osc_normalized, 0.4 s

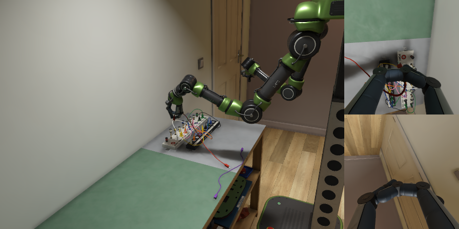R 533 -502 1064, 55 -65 -52, 83 48 28, 0, tips 0 -18 146, 12 -22 97, -12 20 146. L 690 333 1032, 19 -1 -98, 97 -15 19, 0, tips 0 10 146, 12 21 97, -12 -10 144. Base. Camera -49 1503 1624, 50 -78 -39, -86 -51 -7

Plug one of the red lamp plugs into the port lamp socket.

[0.000, -0.004, -0.002, 0.000, 0.000, 0.000, 0.99, 0.000, 0.000, 0.000, 0.000, 0.000, 0.000, 0.000, 0.000, 0.000, 0.182, -0.147, -0.347, -0.273, -0.056, 0.050, 1.00, 0.000, 0.000, 0.000, 0.000, 0.000, 0.000, 0.000, 0.000, 0.000, 0.000, 0.000, 0.000]
